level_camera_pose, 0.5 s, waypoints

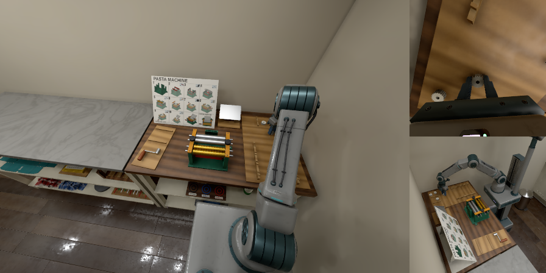R 428 634 592, 0 100 0, -92 0 -38, 27. Base. Camera 658, 0 75 66, 100 0 0
R607658398500600500408500462027 B500500500

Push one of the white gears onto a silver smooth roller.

R604655396492600499407492464000
